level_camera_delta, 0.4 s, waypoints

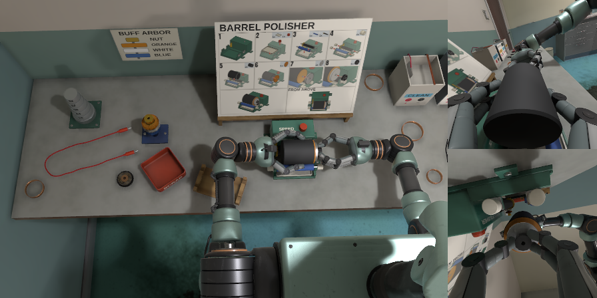R 287 1159 448, -100 0 -3, 3 -14 -99, 18, tips 0 -18 145, 12 15 146, -12 18 146. L 218 1156 446, 96 25 10, 2 29 -96, 66, tips 0 44 145, 12 -40 146, -12 -40 146. Base. Camera 1256, -1 93 37, 100 1 0

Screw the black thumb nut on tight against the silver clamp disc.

R500500500539500501509t500495500i500505500m500505500 L500500500500500500485t500466492i500528494m500528494 B500500500
